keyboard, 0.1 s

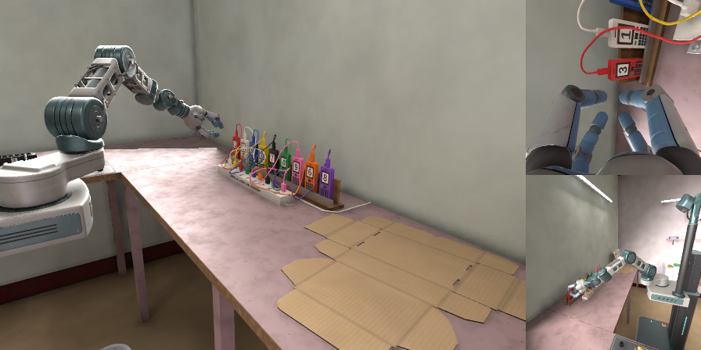R -205 257 1496, 68 51 53, -72 61 34, 34, tips 0 -27 158, 26 0 157, 0 26 157, -26 0 157. Base. Camera 416, 0 30 95, 100 -1 0

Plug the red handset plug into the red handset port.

-
